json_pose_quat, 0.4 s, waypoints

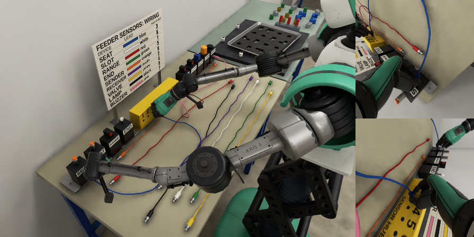R 612 95 64, 69 -12 -71, 2 99 -15, 0, tips 17 36 124, 16 59 125, 7 45 63, -10 43 56, -22 42 51. L 608 494 62, 68 28 -67, 7 89 45, 1, tips 18 -35 124, 17 -58 125, 7 -45 62, -10 -43 56, -22 -42 51. Base. Camera 55 764 840, 40 -61 -69, -84 -55 -1
{"right": {"position": [0.612, 0.095, 0.064], "rotation": [0.371, -0.016, 0.926, -0.073], "gripper": 0.000, "thumb": [0.017, 0.036, 0.124], "index": [0.016, 0.059, 0.125], "middle": [0.007, 0.045, 0.063], "ring": [-0.010, 0.043, 0.056], "little": [-0.022, 0.042, 0.051]}, "left": {"position": [0.608, 0.494, 0.062], "rotation": [0.352, 0.115, 0.907, 0.202], "gripper": 0.001, "thumb": [0.018, -0.035, 0.124], "index": [0.017, -0.058, 0.125], "middle": [0.007, -0.045, 0.062], "ring": [-0.010, -0.043, 0.056], "little": [-0.022, -0.042, 0.051]}, "base": [0.000, 0.000, 0.000]}

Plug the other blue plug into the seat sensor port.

{"right": {"position": [0.609, 0.092, 0.061], "rotation": [0.371, -0.019, 0.926, -0.073], "thumb": [0.020, 0.065, 0.111], "index": [0.021, 0.030, 0.111], "little": [-0.021, 0.042, 0.051]}, "left": {"position": [0.606, 0.494, 0.062], "rotation": [0.353, 0.114, 0.906, 0.202], "gripper": 0.000, "thumb": [0.017, -0.062, 0.112], "index": [0.022, -0.030, 0.111], "ring": [-0.010, -0.044, 0.056], "little": [-0.021, -0.042, 0.051]}, "base": [0.000, -0.001, 0.000]}
